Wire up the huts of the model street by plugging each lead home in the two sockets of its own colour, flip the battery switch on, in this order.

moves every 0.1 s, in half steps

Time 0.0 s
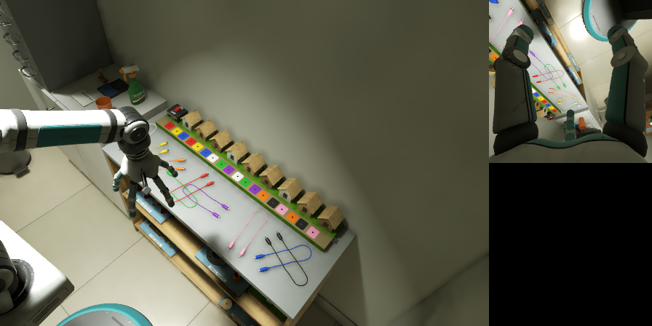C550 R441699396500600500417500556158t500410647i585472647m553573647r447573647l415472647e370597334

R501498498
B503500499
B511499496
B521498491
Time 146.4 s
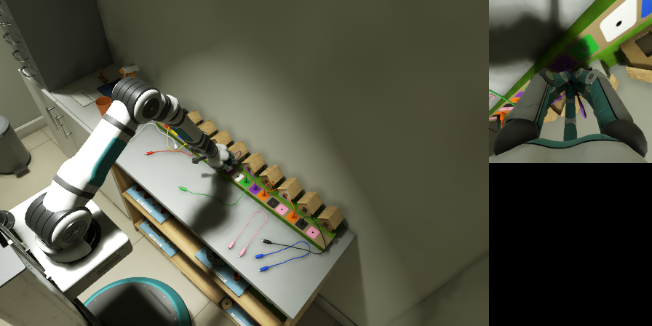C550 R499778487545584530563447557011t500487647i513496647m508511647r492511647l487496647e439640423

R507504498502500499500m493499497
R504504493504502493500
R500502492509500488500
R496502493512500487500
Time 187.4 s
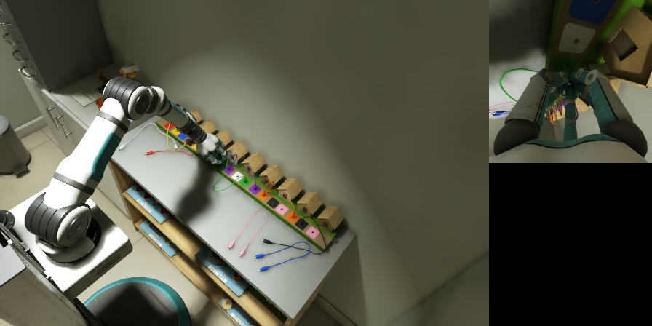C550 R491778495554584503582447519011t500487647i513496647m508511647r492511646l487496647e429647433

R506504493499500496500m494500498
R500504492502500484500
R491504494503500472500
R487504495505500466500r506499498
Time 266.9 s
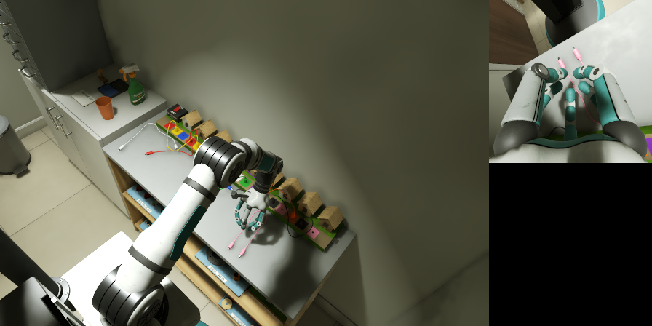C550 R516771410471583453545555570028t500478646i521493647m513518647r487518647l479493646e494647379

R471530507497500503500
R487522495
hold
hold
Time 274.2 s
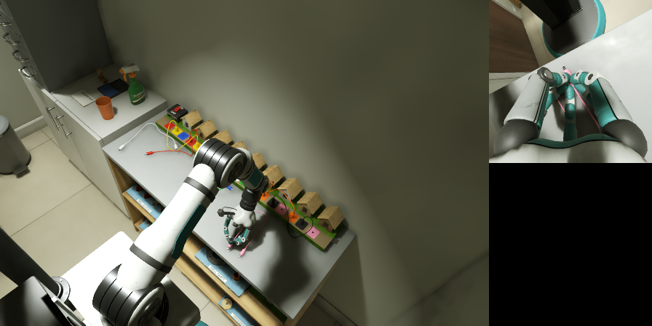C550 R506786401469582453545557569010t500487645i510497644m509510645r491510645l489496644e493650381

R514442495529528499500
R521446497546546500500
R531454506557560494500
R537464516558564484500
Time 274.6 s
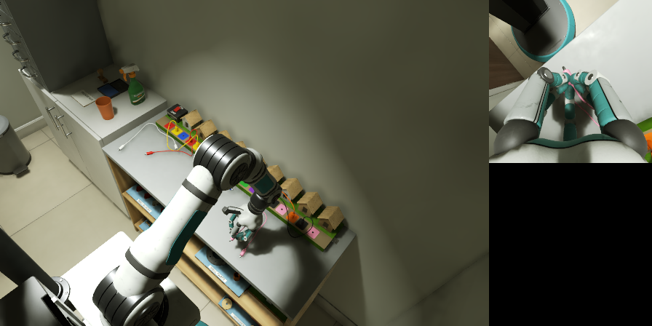C550 R510775402461592490567535566010t500487645i510497644m509510645r491510645l489496644e496633367

R543474526548558473500
R545482534538550466500
R552486545528534458500
R564488554519518445500
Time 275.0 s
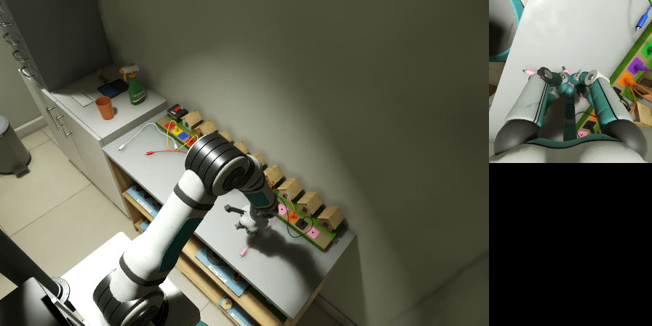C550 R521771411488595528590499543010t500487645i510497644m509510645r491510645l489496644e493623358

R568492563509500440500
R570498566501486440500
R572506573498480444500
R573512575496482451500
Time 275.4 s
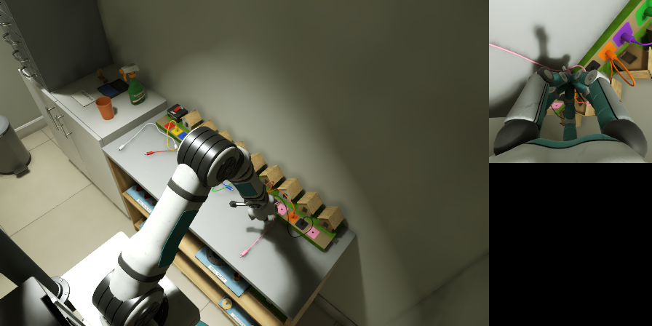C550 R537771424526591532579461547010t500487645i510497644m509510645r491510645l489496644e489626365

R570518572496486460500
R557524560498492475500
R540526544501496488500
R519516523503498495500m496498498
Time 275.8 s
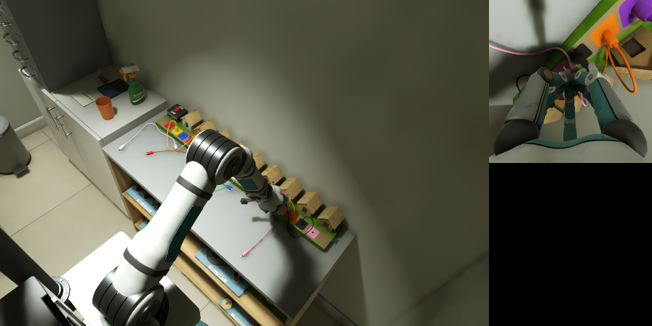C550 R550776437541585532567448553010t500487645i510497644m509510645r491510645l489496644e492636373

hold
hold
hold
hold
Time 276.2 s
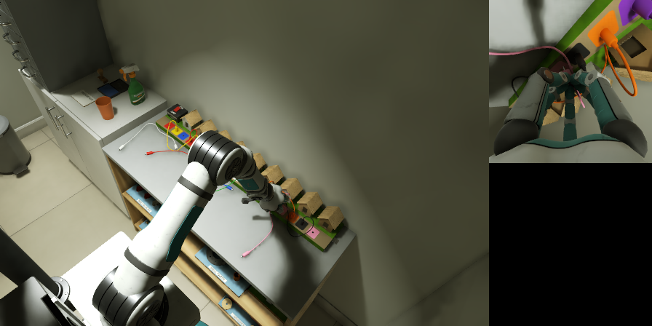C550 R551777438542584533566446552010t500487645i510497644m509509645r491510645l489496644e492637374

hold
R501498498
hold
hold
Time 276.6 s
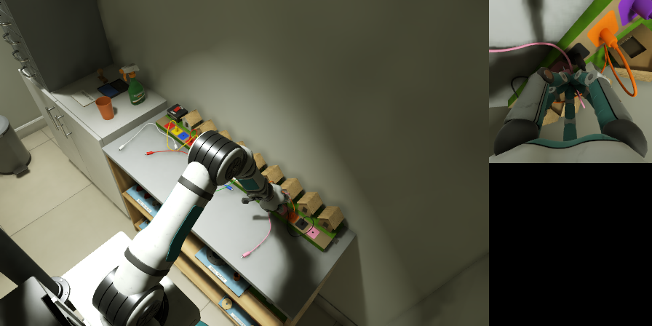C550 R551777438542584533566446552010t500487645i510497644m509509645r491510645l489496644e492637374

hold
hold
hold
hold
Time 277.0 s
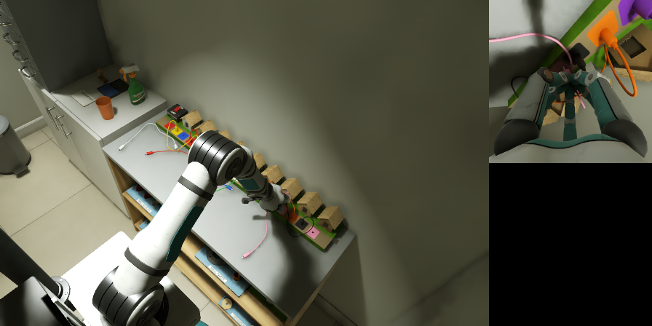C550 R551777438542584533566446552010t500487645i510497644m509509645r491510645l489496644e492637374

hold
hold
R514502493498500499500
R525504490497498497500
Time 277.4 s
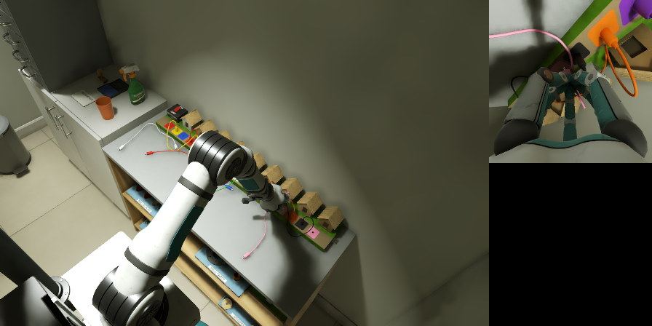C550 R552777438542584533566446553010t500487645i510497644m509509645r491510645l489496644e493638374

R524506494
R515506498
R509506498
R507504498
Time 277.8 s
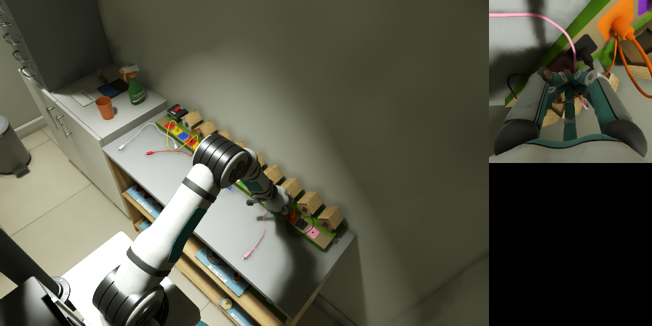C550 R555779437543584532565446554010t500487645i510497644m509509645r491510645l489496644e495640374

R506502493503502495500
R500502492507500489500
R495502495510500486500
R495502495512500487500
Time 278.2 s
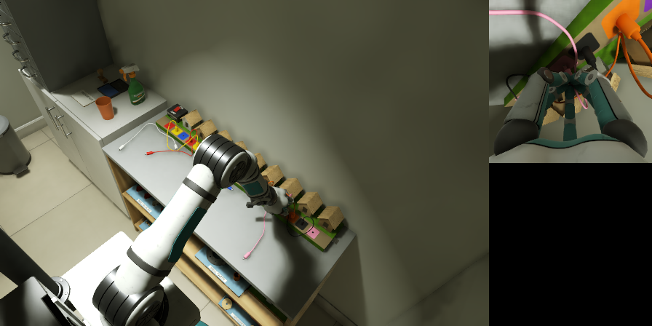C550 R556779437548580536562440551010t500487645i510497644m509510645r491510645l489496644e495640374

R494502492515500481500
R492504490521500476500
R490506491521500475500
R488508491519500476500
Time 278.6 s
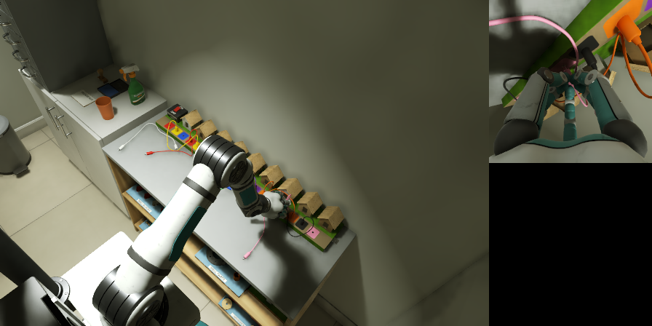C550 R555780436559566545551425542010t500487645i510497644m509510645r491510646l489496644e495644377

R490508491
R492508492501500498500
R496506493497500503500
hold
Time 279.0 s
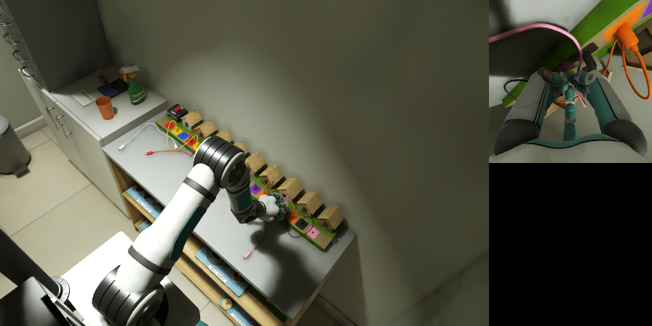C550 R553781435563562548547421540011t500487645i510497644m509511645r491511646l489496644e494646378

hold
hold
R499506496497500505500
R499510496494500509500
